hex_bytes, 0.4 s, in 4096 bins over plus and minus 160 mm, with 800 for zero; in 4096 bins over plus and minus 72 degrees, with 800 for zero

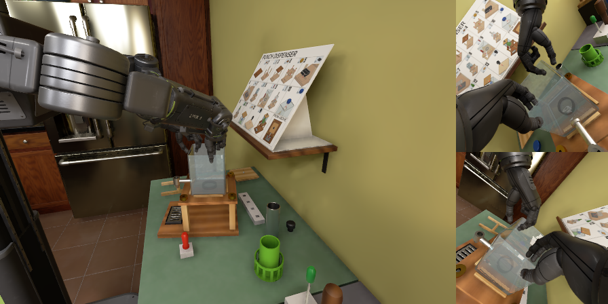R -58 267 661, -4 99 15, -3 -15 99, 21, tips 13 22 105, 20 56 105, 5 56 106, -8 34 55, -18 33 50. L -135 269 738, 18 97 14, -98 18 -1, 21, tips 13 -22 104, 20 -56 105, 5 -56 106, -8 -34 55, -18 -33 50. Base. Camera 549, -1 36 93, 100 2 0

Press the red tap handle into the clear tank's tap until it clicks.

83672E6878287EF7FF8917FF7897FE8008778007F886E7FE8008008008008008007137AE6597EE814857B817FC8118008007F48008007F4800800800800800800800800800800
